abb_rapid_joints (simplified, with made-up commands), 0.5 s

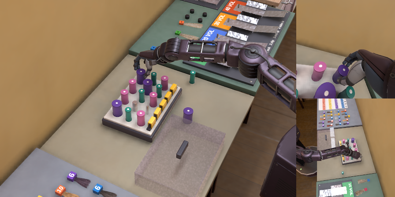R joints 95 16 -107 47 80 -39 54, 742 -81 93, 17 23 -96, 98 -13 15, 37, tips 12 14 104, 20 63 106, 5 64 106, -8 36 47, -19 35 43. Torso joints 549. Base. Camera -85 672 1049, 52 -49 -70, -69 -72 -1
MoveAbsJ [94.8,16.5,-107.0,47.3,79.6,-38.6,53.6], v10, fine, tool0;
g_MoveTo 37.2;
Set_thumb [11.8,13.7,104.4];
Set_index [19.7,63.4,105.7];
Set_middle [4.7,63.6,105.6];
Set_ring [-8.0,35.6,47.4];
Set_little [-18.8,35.4,42.8];
Set_torso [548.8];
Set_base [0.0,0.0,0.0];

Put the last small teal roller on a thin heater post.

MoveAbsJ [99.2,29.0,-105.5,62.1,80.1,-43.1,52.9], v150, fine, tool0;
g_MoveTo 28.9;
Set_thumb [12.9,19.2,104.0];
Set_index [19.8,60.5,104.7];
Set_middle [4.9,60.3,105.1];
Set_ring [-8.0,33.6,55.4];
Set_little [-17.8,32.4,49.8];
